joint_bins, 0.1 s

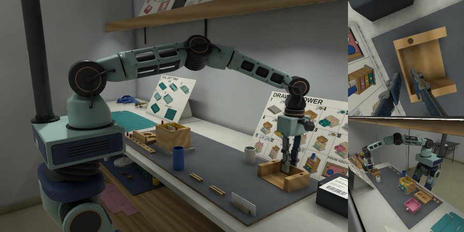R joints 12 75 -39 48 41 67 54, 629 -310 53, -1 -1 -100, -99 11 1, 26. Torso joints 404. Base. Camera -213 -849 466, 53 81 -24, 83 -55 -1

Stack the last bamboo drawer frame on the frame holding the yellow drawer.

128 129 128 128 128 127 128 48 128 128 128 128
